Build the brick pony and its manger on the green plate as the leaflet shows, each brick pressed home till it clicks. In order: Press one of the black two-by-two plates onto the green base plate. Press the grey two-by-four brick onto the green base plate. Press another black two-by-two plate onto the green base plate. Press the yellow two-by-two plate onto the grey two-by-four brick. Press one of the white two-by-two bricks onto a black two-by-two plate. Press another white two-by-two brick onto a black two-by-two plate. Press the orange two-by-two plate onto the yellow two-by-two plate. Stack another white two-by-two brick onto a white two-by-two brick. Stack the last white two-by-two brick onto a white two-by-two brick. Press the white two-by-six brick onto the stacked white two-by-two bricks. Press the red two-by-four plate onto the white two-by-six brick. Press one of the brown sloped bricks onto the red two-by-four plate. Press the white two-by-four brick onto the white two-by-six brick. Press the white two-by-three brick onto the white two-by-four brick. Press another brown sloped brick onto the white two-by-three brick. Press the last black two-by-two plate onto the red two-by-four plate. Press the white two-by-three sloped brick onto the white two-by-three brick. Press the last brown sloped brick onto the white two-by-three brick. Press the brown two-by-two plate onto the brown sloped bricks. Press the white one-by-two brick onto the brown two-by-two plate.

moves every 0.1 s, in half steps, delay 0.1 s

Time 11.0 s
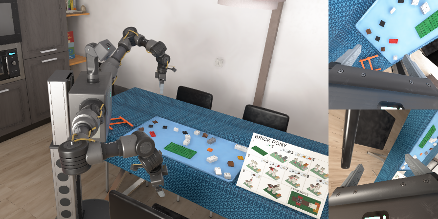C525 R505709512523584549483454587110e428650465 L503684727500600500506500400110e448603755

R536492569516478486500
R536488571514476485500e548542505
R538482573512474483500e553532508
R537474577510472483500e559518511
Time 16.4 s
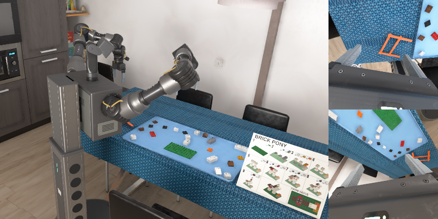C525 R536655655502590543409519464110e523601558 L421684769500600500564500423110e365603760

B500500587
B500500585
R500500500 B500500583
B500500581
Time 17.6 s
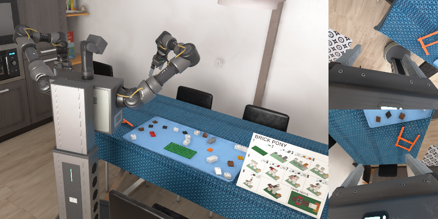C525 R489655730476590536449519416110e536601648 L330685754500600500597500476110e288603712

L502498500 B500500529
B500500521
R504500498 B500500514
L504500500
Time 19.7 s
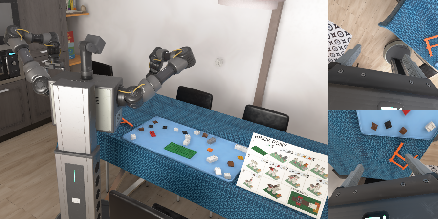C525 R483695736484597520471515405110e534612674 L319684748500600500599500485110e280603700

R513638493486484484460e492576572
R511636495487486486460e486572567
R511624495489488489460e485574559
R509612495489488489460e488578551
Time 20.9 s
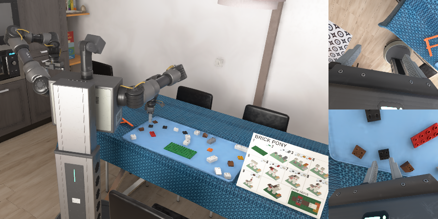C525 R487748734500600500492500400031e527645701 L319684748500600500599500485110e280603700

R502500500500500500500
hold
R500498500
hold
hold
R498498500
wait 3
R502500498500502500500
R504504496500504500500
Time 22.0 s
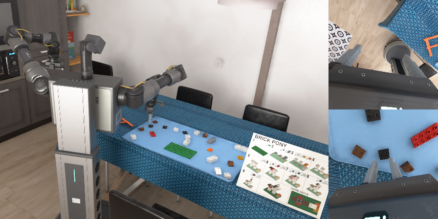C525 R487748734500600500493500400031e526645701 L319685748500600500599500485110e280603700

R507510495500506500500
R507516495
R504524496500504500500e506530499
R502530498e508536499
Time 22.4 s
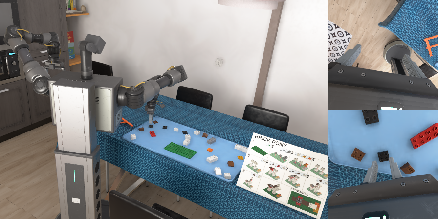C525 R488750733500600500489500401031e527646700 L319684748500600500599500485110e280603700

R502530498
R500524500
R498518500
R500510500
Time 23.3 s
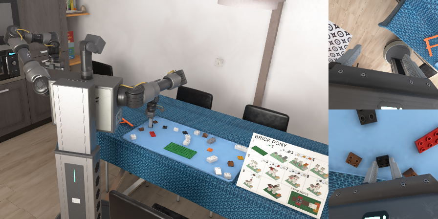C525 R489757733500600500488500401031e528653701 L319684748500600500599500485110e280603700

hold
R500498500500500500483
hold
hold
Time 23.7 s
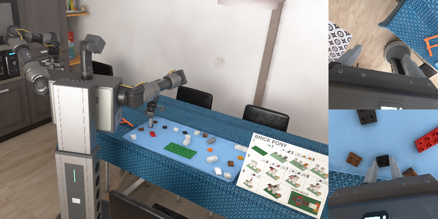C525 R489756733500600500488500401031e528653701 L319685748500600500599500485110e280603700

hold
R500498498
R505488494
R510476487500502500500
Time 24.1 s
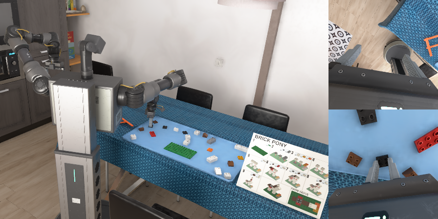C525 R489756733500600500488500401024e528653701 L319685748500600500599500485110e280603700

R522462468500506500500
R536458448500508500500
R555470422500512500500
R567486403500514500500
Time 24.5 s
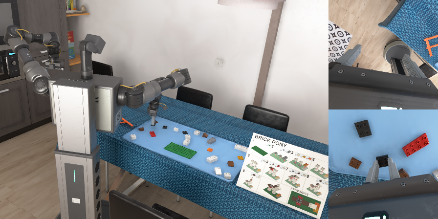C525 R494748726500600501484501401024e534649694 L319685748500600500599500485110e280603700

R577498394498516500500e579520386
R581500391498518500500e577522372
R581500389498518500500
R579498386500518500500
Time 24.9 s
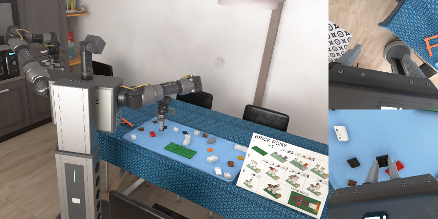C525 R510748704500600500473500404024e550651672 L319684748500600500599500485110e280603700

R577500388500518500500
R579500388498518500500
R579502388498518498500
R579502390500516500500
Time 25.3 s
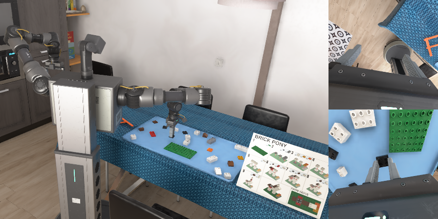C525 R527747681500600500461500408024e559657640 L319684748500600500599500485110e280603700

R575502394500516500500e484542341
R572502398498516500500e474520362 Le500498498
R562506413498514498500e474496394
R550514433498512498500e480482429
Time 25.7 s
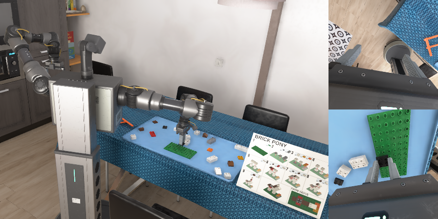C525 R542748660499600500451500413024e557665607 L319684747500600500599500485110e280603700

R531518461e488482462
R516520480e494490483
R507514493500502498500e498496496
R502506498
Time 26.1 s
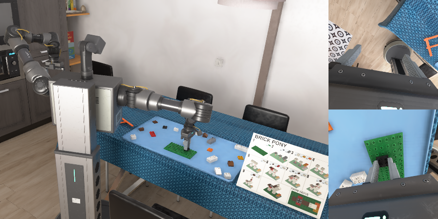C525 R548752653500600500447500415024e554662597 L319684748500600500599500485110e280603700

hold
hold
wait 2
R500500502
R500502502
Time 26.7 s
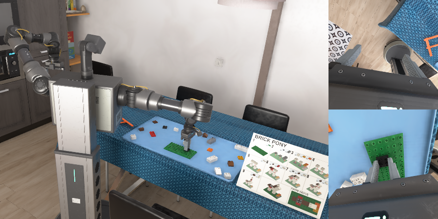C525 R548752653501600500446500416024e554661597 L319684748500600500599500485110e280603700

hold
R500500500
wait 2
R501496494
R500494486500502502500e496490483
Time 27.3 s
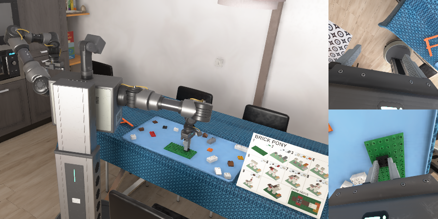C525 R548752653501600500446500416024e554661598 L319684748500600500599500485110e280603700

R500498482e496486483
R500504484500502500500e495488489
R501504492
hold
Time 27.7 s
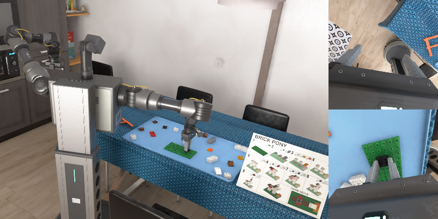C525 R548752650500600500445500416024e553659595 L319684747500600500599500485110e280603700

hold
hold
R500502500
R500506500
R500508500
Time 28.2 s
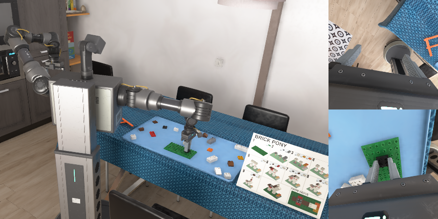C525 R548752650500600500445500416024e553659595 L319684748500600500599500485110e280603700

R500510500
R500514498
R500518498
R500520498
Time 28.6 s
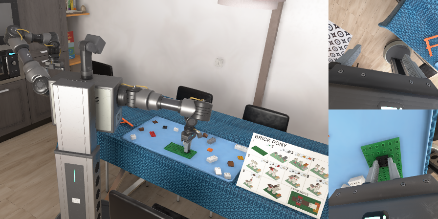C525 R548753650500600500445500416024e554659595 L319684748500600500599500485110e280603700

hold
R500512498
R500508498
hold
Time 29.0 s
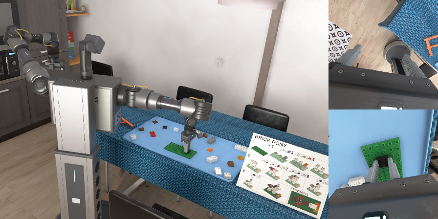C525 R548754650501600500445500416024e554659595 L319685748500600500599500485110e280603700

hold
hold
R498502498
R498500496
hold
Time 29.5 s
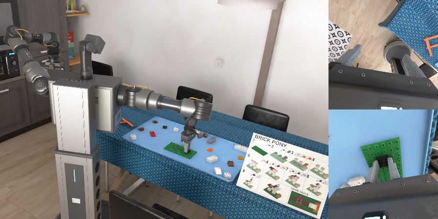C525 R548754650501600500445500416024e554659595 L319685748500600500599500485110e280603700

R500502498
R500502500
R502502502
R500502504
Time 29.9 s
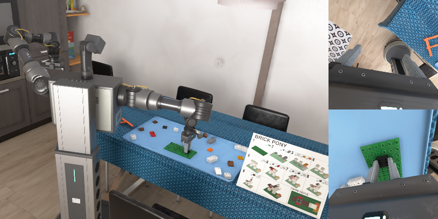C525 R548754649500600500445500416024e553659595 L319684748500600500599500485110e280603700

hold
R498500502
hold
R498502500
R500504500
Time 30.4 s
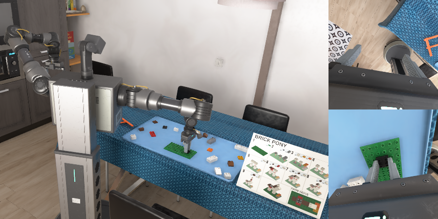C525 R548754649500600500445500416024e554659595 L319684748500600500599500485110e280603700

R500510500
R500518500
hold
hold
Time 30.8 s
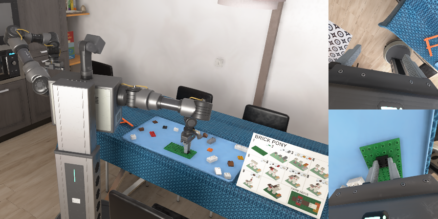C525 R548755649501600500445500416024e554659596 L319685747500600500599500485110e280603700

R500508500
R500504500
hold
hold
hold
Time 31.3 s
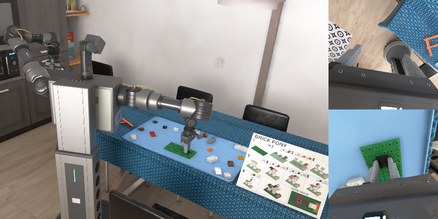C525 R548755649501600500445500416024e554659596 L319685748500600500599500485110e280603700

R500500500
hold
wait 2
R500500500500500500513
hold
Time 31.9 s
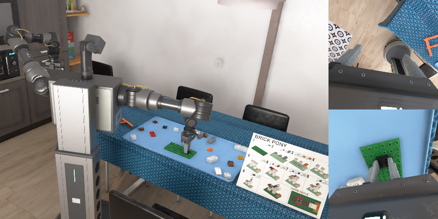C525 R548755649500600500445500416024e554659596 L319684748500600500599500485110e280603700

hold
hold
R500496500
R500486500
R506476505500496500500
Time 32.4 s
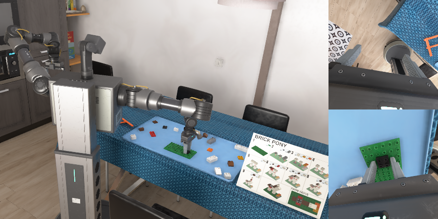C525 R548755649500600500445500416037e554659596 L319684748500600500599500485110e280603700

R515466514500486500500
R531466528500474500506e506484519
R550478542500458500500e514480540
R564492556500444500500
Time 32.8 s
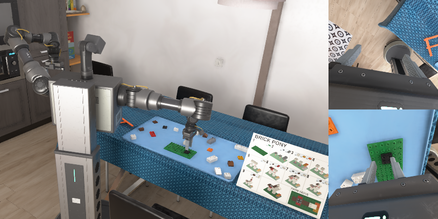C525 R551749652500600500453500412037e554657596 L319684747500600500599500485110e280603700

R579498569500432500500
R588502577500424500500
R590500577500422500500
R590500575500422498500
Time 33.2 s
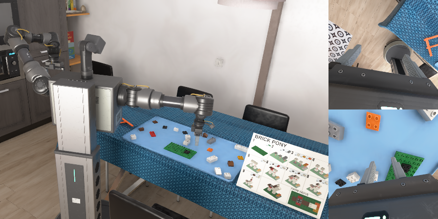C525 R566748665500600500497500400043e558658610 L319684748500600500599500485110e280603700

R590500577500422498500
R584502572500426498500
R573502563500436498500
R559504547500450498500
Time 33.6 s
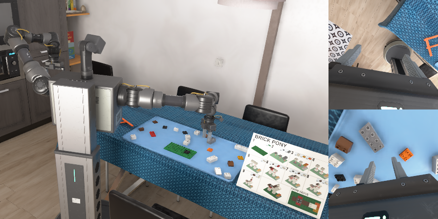C525 R584748681499600500549500413043e560663629 L319684748500600500599500485110e280603700

R541506533500466498500
R524506519500480498500
hold
hold
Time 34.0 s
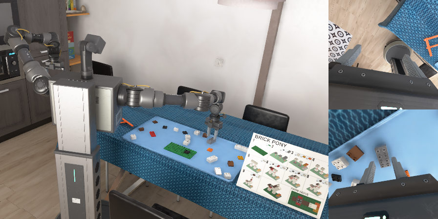C525 R592749689499600500570501429043e559666641 L319684748500600500599500485110e280603700

hold
hold
hold
R502502498
hold
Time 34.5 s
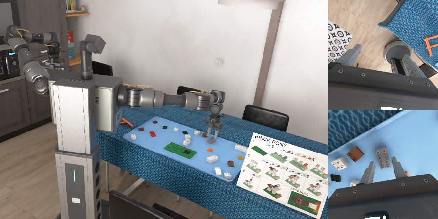C525 R593749689500600500571500429043e559666641 L319684748500600500599500485110e280603700

hold
hold
R498506500
R498514500500498500500
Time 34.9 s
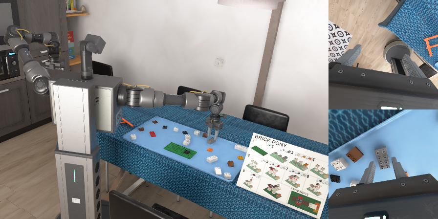C525 R593749688500600500571500429043e559666641 L319684748500600500599500485110e280603700

R498522500
R500526500
R500524500
R500518500
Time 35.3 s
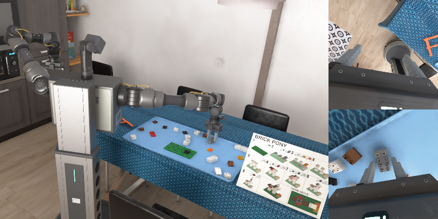C525 R593754688500600500571500430043e559667642 L319684748500600500599500485110e280603700

R498510502
R498506500500500500476
hold
hold
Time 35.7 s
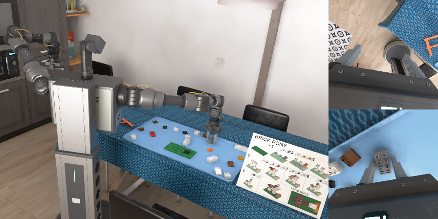C525 R593756688500600500571500430043e559668642 L319684748500600500599500485110e280603700

hold
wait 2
R500498500
R494488499
R484474496500498500500
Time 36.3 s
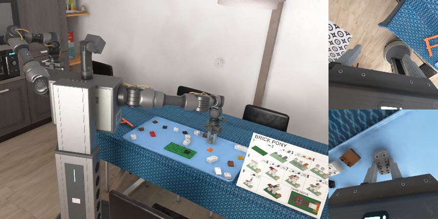C525 R593756688500600500571500430030e559668642 L319684748500600500599500485110e280603700

R463456490500496500500
R440446481500496500500
R410454474500494500500
R391472467500492500500
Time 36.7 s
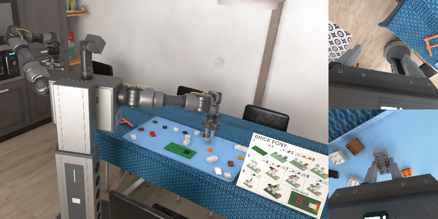C525 R586749687501600500573500431030e560664634 L319684748500600500599500485110e280603700

R377488464500490502500
R370496461500490502500
R368500461498490504500
R366502460498488502500
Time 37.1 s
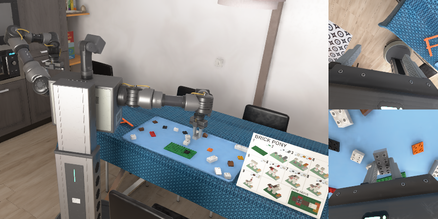C525 R563745680501600501577499436030e560661621 L319684748500600500599500485110e280603700

R368504461500488502500
R373508463500490502500
R389522467500492504500
R408536473498494502500
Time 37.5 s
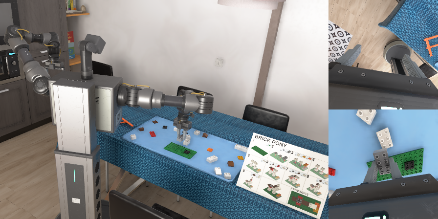C525 R537745671501600501582499442030e559660619 L319684748500600500599500485110e280603700

R436538481498496502500
R461528489500496502500
R481516494
hold
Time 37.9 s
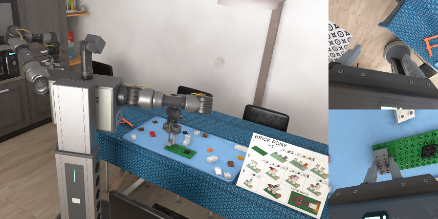C525 R522752667500600500584500445030e560664625 L319685748500600500599500485110e280603700

hold
hold
R498500500
R496502498
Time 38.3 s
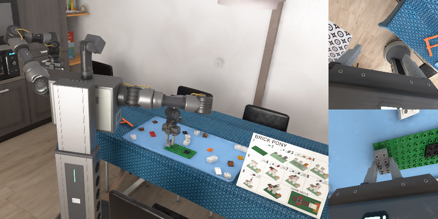C525 R522753667500600500584500445030e560664625 L319684748500600500599500485110e280603700

R498504498500502500500
R500504498
R500506500
R500508500
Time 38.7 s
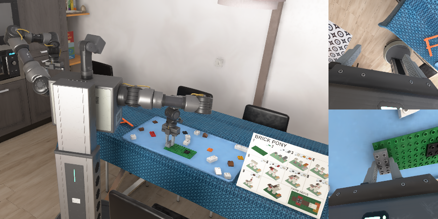C525 R521753666500600500583500445030e560664625 L319684748500600500599500485110e280603700

R500518500
R500526500
R500526500
hold
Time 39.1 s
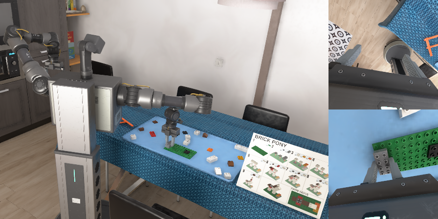C525 R521755667501600501583500445031e560665626 L319685747500600500599500485110e280603700

R500512500
R500504500
R500502500
hold
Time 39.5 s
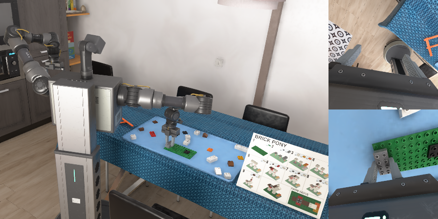C525 R521755667500600500583500445030e560665626 L319685748500600500599500485110e280603700

hold
hold
hold
R500502500498500500514
hold
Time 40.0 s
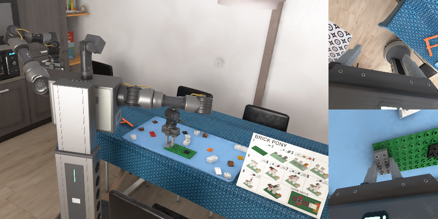C525 R521755667500600500583500445030e560665626 L319684748500600500599500485110e280603700

hold
hold
hold
hold
R498492500
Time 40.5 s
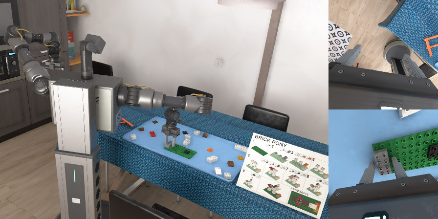C525 R521755667500600500583499445044e560665626 L319684748500600500599500485110e280603700

R498482500
R499464506500498500500
R500444516502496500500
R497446524500494500486
